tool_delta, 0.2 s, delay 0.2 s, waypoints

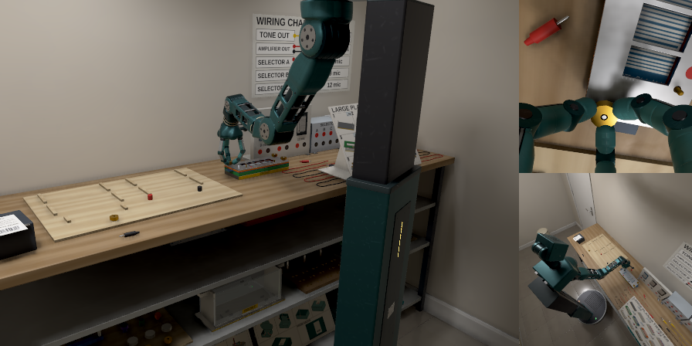R -107 446 1608, 0 100 -1, 35 -1 -94, 17, tips 0 -18 150, 14 8 149, -14 8 150. Base. Camera 503, 1 29 96, 100 -2 0

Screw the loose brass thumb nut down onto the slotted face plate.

R500499499500499559499t500525484i468482474m533481473
